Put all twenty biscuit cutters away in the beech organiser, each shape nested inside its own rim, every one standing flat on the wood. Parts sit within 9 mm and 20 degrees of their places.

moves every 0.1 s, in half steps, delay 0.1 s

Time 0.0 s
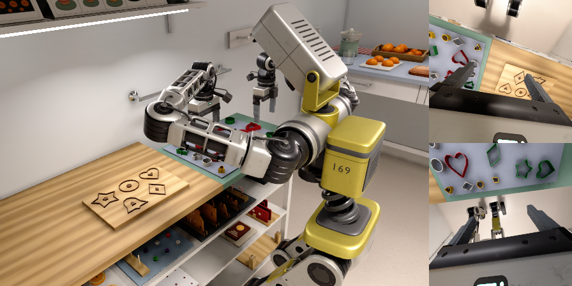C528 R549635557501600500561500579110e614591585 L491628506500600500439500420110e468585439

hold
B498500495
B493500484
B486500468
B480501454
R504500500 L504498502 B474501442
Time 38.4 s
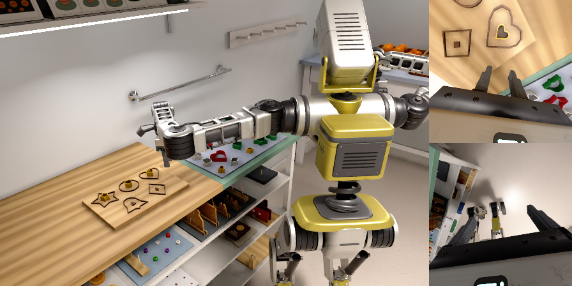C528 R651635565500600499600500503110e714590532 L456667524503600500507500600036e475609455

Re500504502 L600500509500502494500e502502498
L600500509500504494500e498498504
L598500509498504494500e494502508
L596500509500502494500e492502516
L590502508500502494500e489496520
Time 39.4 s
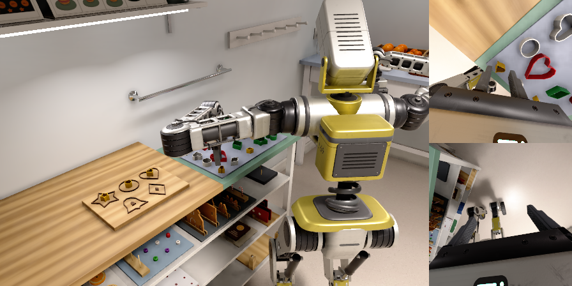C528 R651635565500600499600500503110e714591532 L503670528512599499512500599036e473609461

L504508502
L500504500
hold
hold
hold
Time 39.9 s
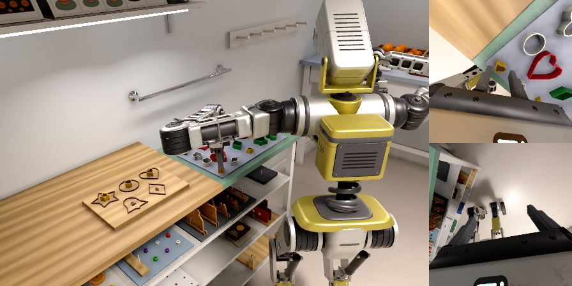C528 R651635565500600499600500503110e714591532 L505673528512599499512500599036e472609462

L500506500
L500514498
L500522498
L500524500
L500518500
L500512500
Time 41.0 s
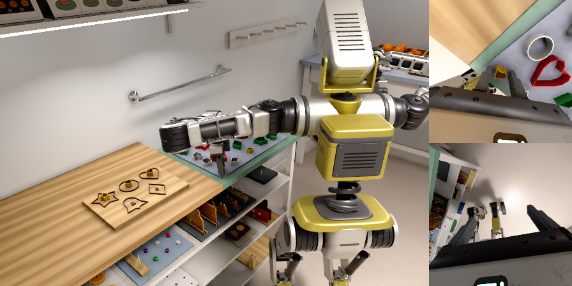C528 R651635565500600499600500503110e714591532 L505678528512599499512500599031e472608463

hold
hold
L500498500500500500494
hold
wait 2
L500490500
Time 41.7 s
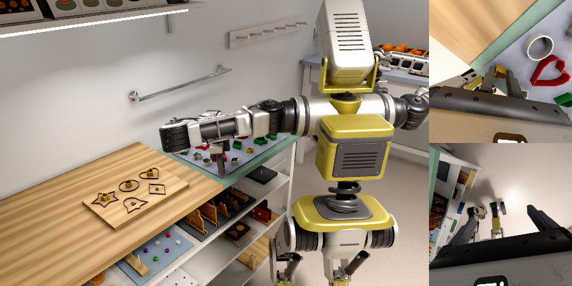C528 R651635565500600499600500503110e714591532 L505678528512599499512500599025e472608463

L500480500
L500468500
L498462498
L486464490500494500500
L470470483500486500500e519512461
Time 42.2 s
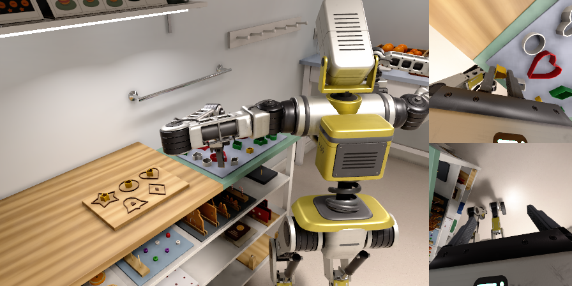C528 R651635565500600499600500503110e714591532 L504671528512599499511500599025e472609461

L447478471500478500500
L433488460500474500500
L423494450498474500500
L417496446498474500500e542506441
L415498446500474500500e541506449
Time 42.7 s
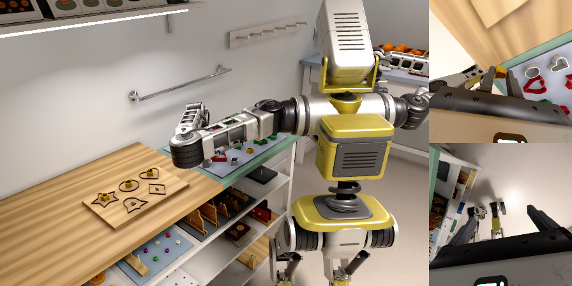C528 R651635565500600499600500503110e714591532 L488666518513599501490500599025e481610446

L414500444500474500500e535504461
L414500444498474502500e529500467
L416502444500472502500e523500477
L416502442500472502500e520502481
L416500440500474500500e512502490
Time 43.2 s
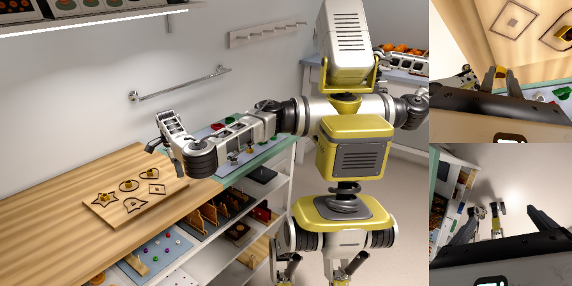C528 R651635565500600499600500503110e714591532 L464666502512599505465500594025e490611436

L416500440498474500500e504494496
L416500440498474502500e500498500
L416500442500474502500
L420502444500474502500
L429504452498474502500
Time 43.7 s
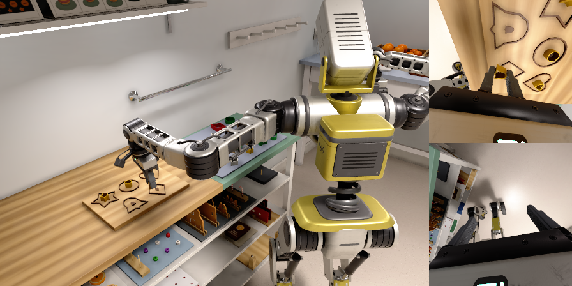C528 R651635565500600499600500503110e714591532 L442666486511599508443500582025e491611435

L439508460498474500500
L453518471500478500500e486508514
L469526481500482502500e490518510
L484526490
L494522496
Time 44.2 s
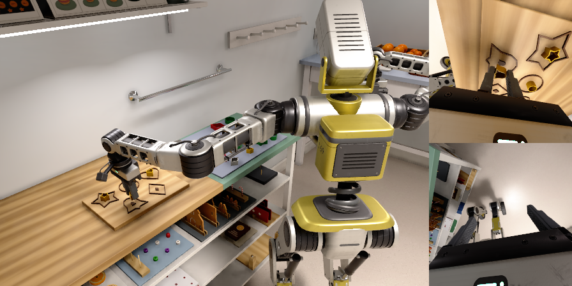C528 R651635565500600499600500503110e714591532 L429671477509599509427500569025e488612438

L498512500
hold
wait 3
L500502500
L498506500
L498512500
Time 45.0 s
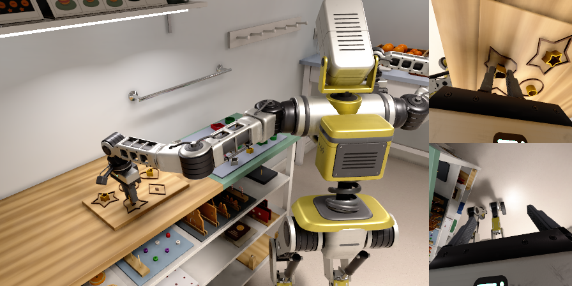C528 R651635565500600499600500503110e714591532 L428673477508599509427500569025e487613439

L500514500
L500512500
L500508500
L500504500
L500502500
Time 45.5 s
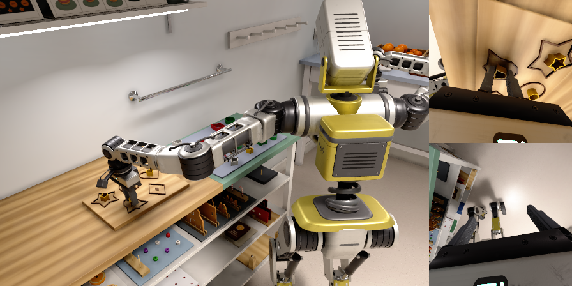C528 R651635565500600499600500503110e714591532 L428676477508599509427500569025e487614439

hold
hold
L500500500498498500510
L500500500498498500509
L500500500500500500500
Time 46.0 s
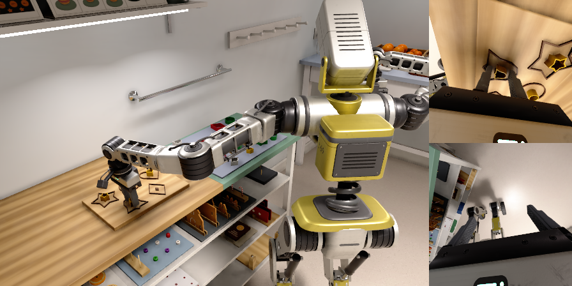C528 R651635565500600499600500503110e714591532 L428676477508599508427500568035e487614439

hold
L500498500
L500492500
L500484500
L500478500
L504476502500502500500
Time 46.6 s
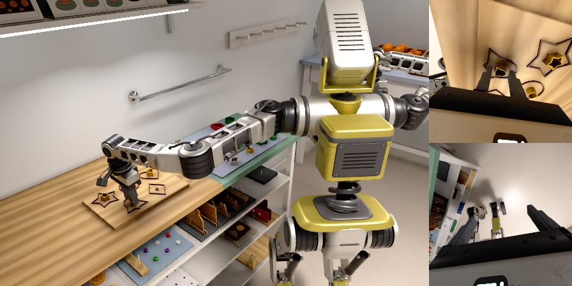C528 R651635565500600499600500503110e714591532 L428674477508599509427500568034e487613439

L514476510500508500500
L531476521498516500494
L549482537498524500500e510498490
L565490550500528502500e512502488
L574494558500528502500e514502488
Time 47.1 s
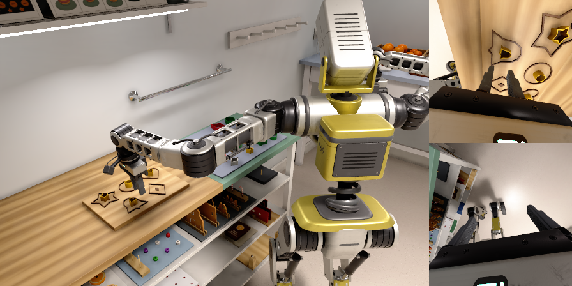C528 R651635565500600499600500503110e714591532 L436668483509599507437500578028e489611437

L580496562498528502500e506496494
L580500566498530502500e496496504
L580500566500530500500e492504508
L580498568500530500500e486500512
L580502566500530500500e479500523
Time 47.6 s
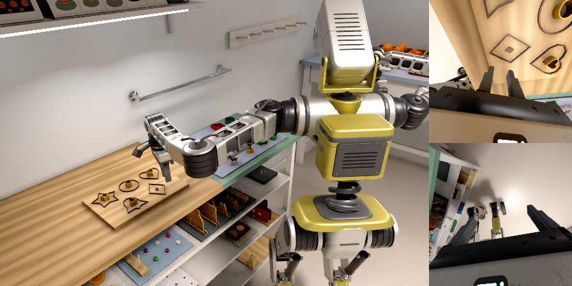C528 R651635565500600499600500503110e714591532 L458667500508600503461500592028e490611436

L580500568500530502500e473498529
L578500568500528502500e467500537
L578500566500528500500
L578500566500530500500
L580500566500530502500
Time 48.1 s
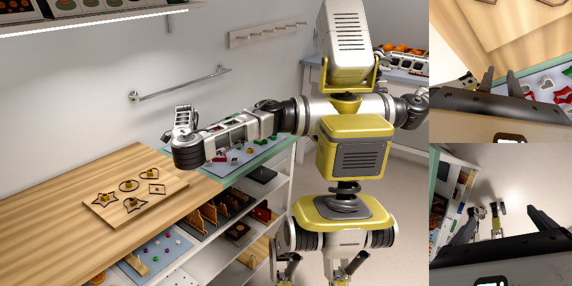C528 R651635565500600499600500503110e714591532 L479667519506600500488500599028e482610445

L580500568500530502500
L580500568500530502500e454498593
L580500566502528502500e463500603
L580498566502528500500
L582498566502530500500
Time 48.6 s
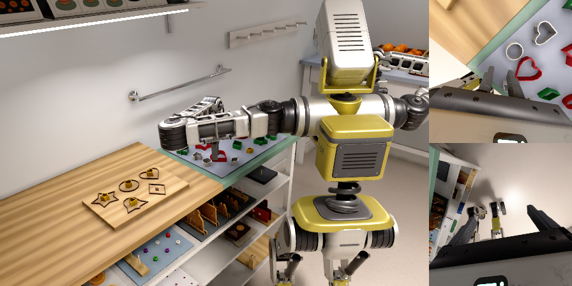C528 R651635565500600499600500503110e714591532 L501667537504600499516500599028e470609469

L582500566500530502500
L582500568500530502500
L580500566502530502500
L578500564502530502500e523490615
L568502556502528500500e531488601
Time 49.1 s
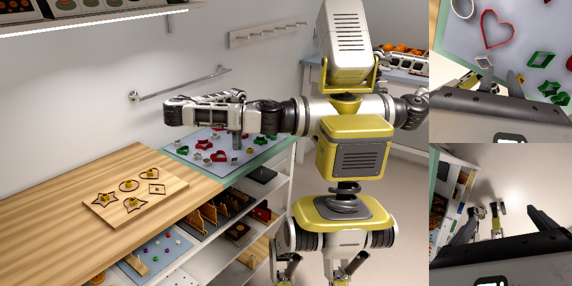C528 R651635565501600499600499503110e714591532 L523667554501600499543501590028e468606504

L557508548502528500500
L543518537502524502500
L529524525502520502500
L514522512
L504512504
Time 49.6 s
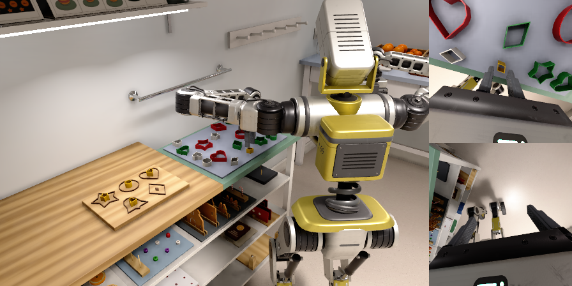C528 R651635565500600499600500503110e714591532 L536672565499600499562501579028e476605525

L500504502
hold
hold
L500498500500492500500
L500496500500484500500
L498494500500480500500
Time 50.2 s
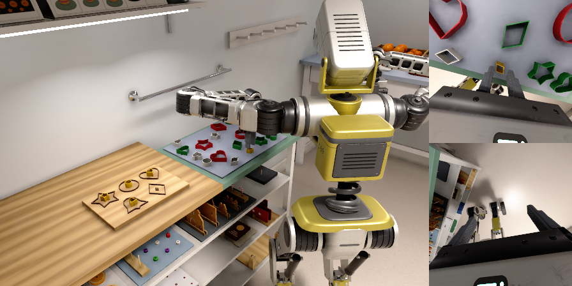C528 R651635565500600499600500503110e714591532 L536672565500600500560500580028e477606526

L498496500500482500500
L500502500500490500500
L500506500
L500506500
hold
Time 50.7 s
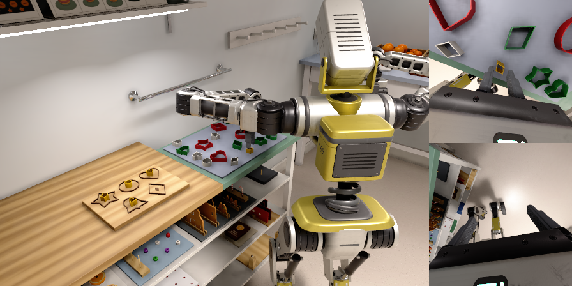C528 R651635565500600499600500503110e714591532 L536672565500600500550500587028e476606526

hold
hold
L500506498
L500514498500498500500
L498522498
L498524500
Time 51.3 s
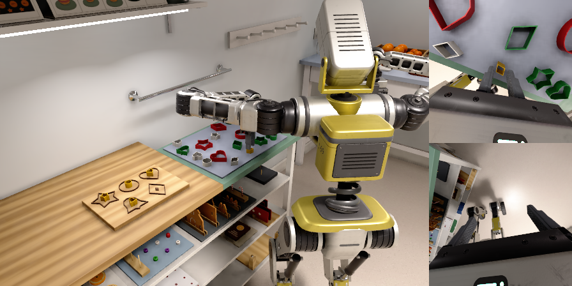C528 R651635565500600499600500503110e714591532 L536674565500600500549500587028e476607526

L500520500
L500512500
hold
L500502500
L500500500500500500485
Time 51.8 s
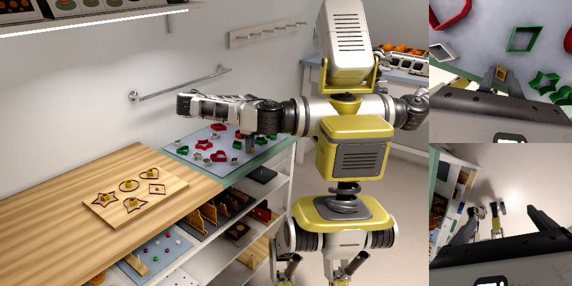C528 R651635565500600499600500503110e714591532 L535678565500600500549500587028e477608526

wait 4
L500500500500500500494
hold
hold
L500490500
L500478500
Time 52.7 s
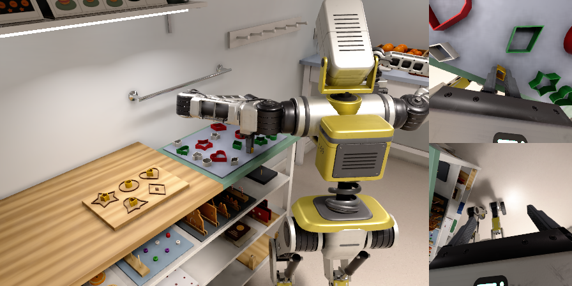C528 R651635565500600499600500503110e714591532 L535678565500600500549500587017e477608526

L500468500
L498462498
L486464488500506500500
L467470475500512500500
L447480459500518500500
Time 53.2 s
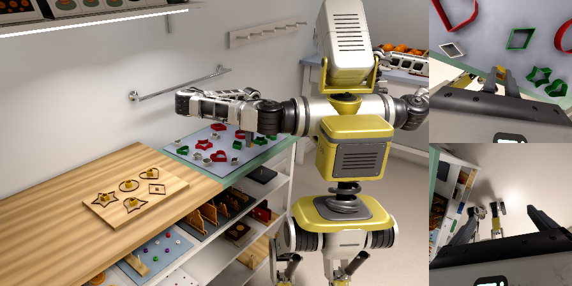C528 R651635565500600499600500503110e714591532 L534670564500600500551500586017e475606524

L431488448500520500500
L418494438500522500500
L412498434498522500500
L412500432498522500500
L412500432500522502500
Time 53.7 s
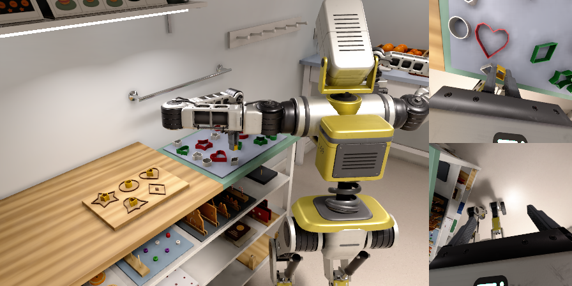C528 R651635565500600499600500503110e714591532 L515667550500600500566500575017e467607496

L410500432500522502500e519512369
L410500432498522502500e527516379
L410500434500522500500
L410500434500524500500
L410500432500524502500
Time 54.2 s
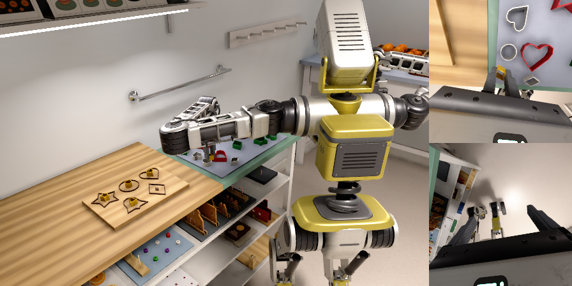C528 R651635565500600499600500503110e714591532 L491667531500600500580500560017e473610461

L410500432498522502500e540502433
L410500434498522502500e538506441
L412500434500524502500e535504455
L414500434500524500500e529496463
L416502436500522500500e521498475
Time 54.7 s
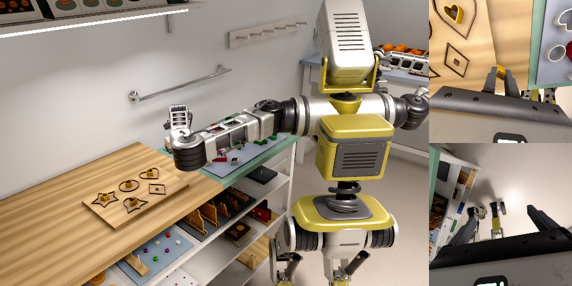C528 R651635565500600499600500503110e714591532 L467667513500600500591500542017e483611443

L424504444500522502500e514498486
L437508454500522502500e510502490
L455518465498518502500
L469526477498514500500
L484526488500508500500
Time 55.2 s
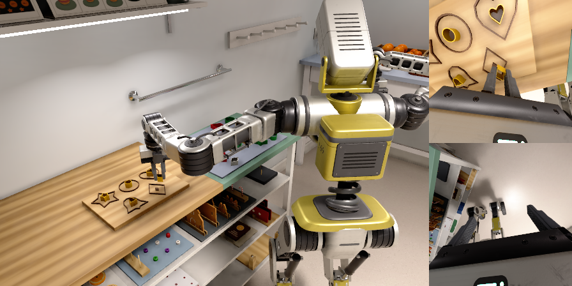C528 R651635565500600499600500503110e714591532 L448669499500600500597500524017e487611439

L494520496
L498512500
hold
hold
hold
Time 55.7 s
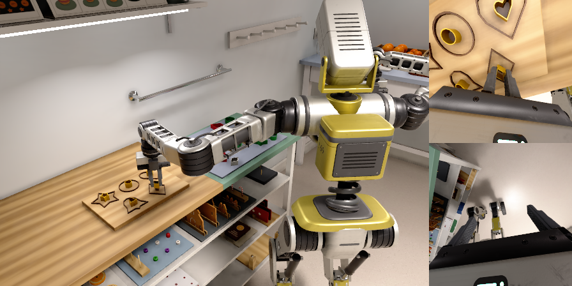C528 R651635565500600499600500503110e714591532 L446673498500600500598500520017e487611439

hold
L500502500
L498504500500498500500
L498508500
L500512500
L500512500
L500510500
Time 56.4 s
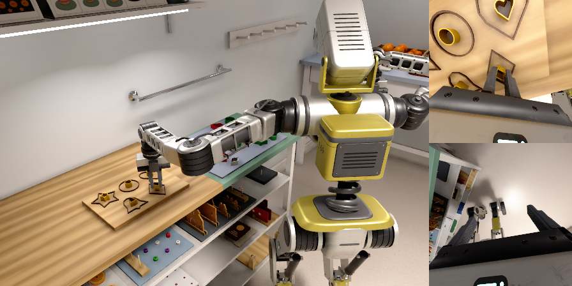C528 R651635565500600499600500503110e714591532 L446675498500600500598500521017e487611439

hold
hold
hold
L500500500500500500510
L500500500500500500509
hold
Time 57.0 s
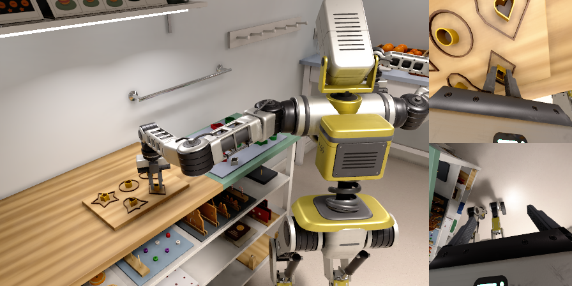C528 R651635565500600499600500503110e714591532 L446676498500600500598500521027e487611439

hold
L500496500
L500488500
L500482500
L500478500
L504476508e498500502
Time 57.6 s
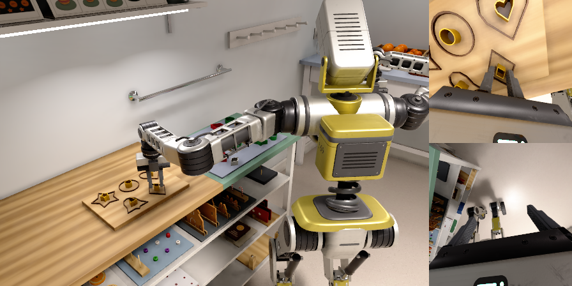C528 R651635565500600499600500503110e714591532 L445674498500600500598500521026e487611439

L513474524500496500500e494504506
L523478545500494500527
L532486565500492500500
L538492579500492500500
L544496589500492500480e461500553
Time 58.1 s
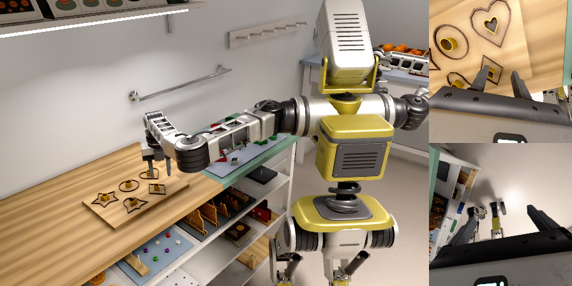C528 R651635565500600499600500503110e714591532 L450668507500600500597500525053e484610443

L546498593500492500484e460506563
L546500593500492500500
L546500591500492500506
L546500591500492498500
L546500593502490498504
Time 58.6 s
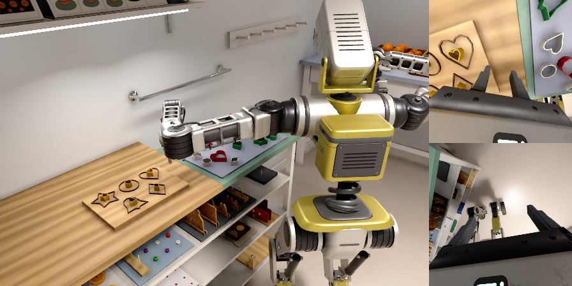C528 R651635565500600499600500503110e714591532 L463668531499600500595501532041e473609460

L546500593502490500500
L546500593500492500508
L546500593500492500500
L546500591500492500500
L546500591502492500500
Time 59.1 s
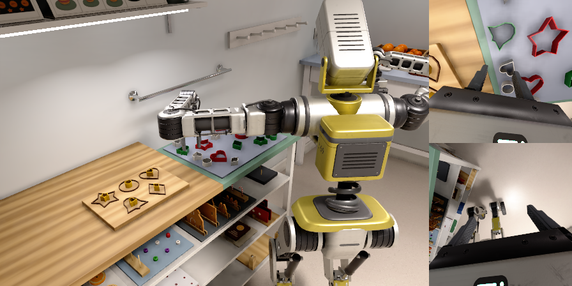C528 R651635565500600499600500503110e714591532 L475668557500600500591500540053e467607485

L546500593502492500500
Re500500500 L546498593500492500500e517488598
L546498591500492500500
L544498589502492500500
L540504581502492500500
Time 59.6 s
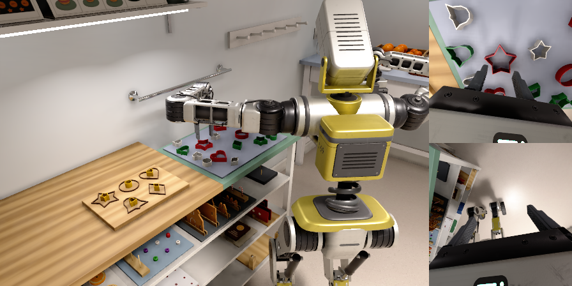C528 R651635565500600499600500503110e714591532 L488667582500600499588500547053e471605512

L536504573500492500500
L530510557500492500500
L521520539502494500500
L511524524502496500500
L504518512
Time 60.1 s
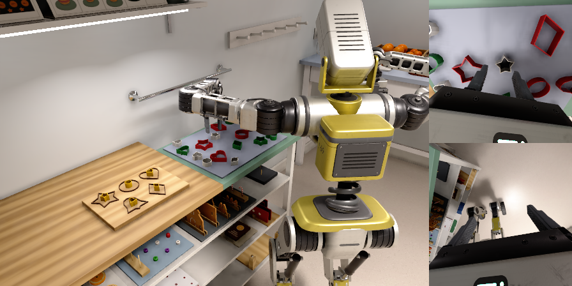C528 R651635565500600499600500503110e714591532 L497670599500600500584500554053e479606530

L500508504
L500502500
hold
hold
L500508500
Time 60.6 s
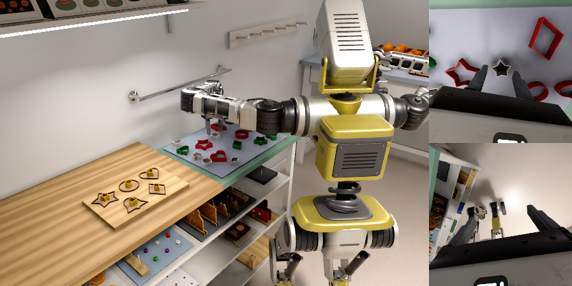C528 R651635565500600499600500503110e714591532 L498673600500600500584500554053e480607531

L500516498
L500522498
L500524500
L500520500
L500512500
